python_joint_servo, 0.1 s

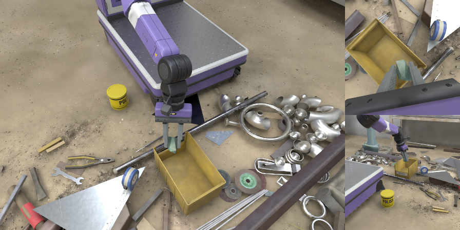R joints -68 -45 61 92 28 -56 -141, 630 -324 179, 29 -19 -94, -55 -84 0, 32. Torso joints 19. Camera 987 -537 841, -54 32 -78, 50 86 0
arm.servo_j([-1.181, -0.793, 1.069, 1.613, 0.485, -0.970, -2.454])
arm.gripper.move(0.032)
torso.move(0.019)

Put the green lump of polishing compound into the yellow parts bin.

arm.servo_j([-1.220, -0.761, 1.093, 1.542, 0.477, -0.940, -2.468])
arm.gripper.move(0.019)
torso.move(0.018)
